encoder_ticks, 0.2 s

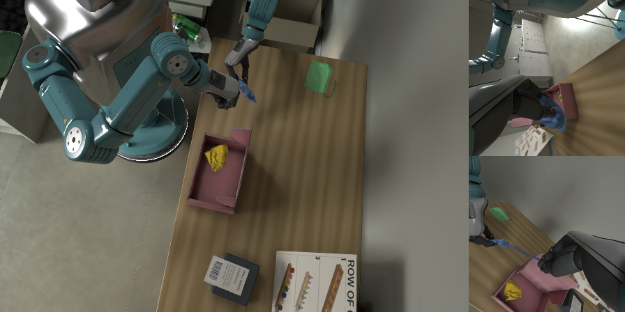R joints 117 19 -58 91 80 -98 40, 521 -26 1151, -2 2 -100, 85 52 -1, 0, tips 13 46 123, 22 48 125, 4 46 125. L joints 68 48 -33 124 92 -76 -60, 483 130 994, 58 -22 -78, 35 94 0, 0, tips 16 -42 125, 22 -54 126, 4 -48 126. Torso joints 199. Base. Camera 751 -344 1919, -14 28 -95, 76 64 8
3374,2261,1389,3086,2958,938,2508,0,13,46,123,22,48,125,4,46,125,2820,2590,1676,3459,3094,1185,1369,0,16,-42,125,22,-54,126,4,-48,126,199,0,0,2048

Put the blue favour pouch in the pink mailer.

3379,2265,1394,3077,2960,934,2504,0,19,78,105,18,23,112,6,35,118,2815,2593,1676,3459,3093,1185,1369,0,20,-80,105,18,-28,113,5,-35,118,199,0,0,2048
